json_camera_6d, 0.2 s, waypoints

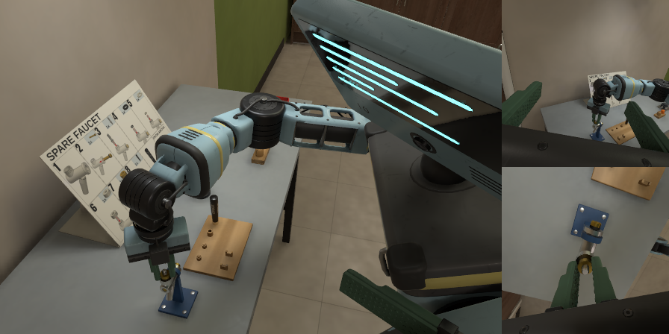R -172 208 769, -1 79 62, 96 -16 22, 18. L 42 115 270, -71 -38 59, 70 -31 64, 110. Base. Camera 795, 1 -79 -62
{"right": {"position": [-0.172, 0.208, 0.769], "rotation": [-0.274, -0.596, 0.755, 0.962, -0.164, 0.219], "gripper": 0.018}, "left": {"position": [0.042, 0.115, 0.270], "rotation": [0.060, -0.868, -0.492, 0.700, -0.315, 0.640], "gripper": 0.110}, "base": [0.000, 0.000, 0.000]}

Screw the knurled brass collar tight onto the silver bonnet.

{"right": {"position": [-0.172, 0.208, 0.769], "rotation": [-0.184, -0.608, 0.772, 0.983, -0.108, 0.148], "gripper": 0.012}, "left": {"position": [0.042, 0.115, 0.270], "rotation": [0.059, -0.868, -0.492, 0.701, -0.315, 0.640], "gripper": 0.110}, "base": [0.000, 0.000, 0.000]}
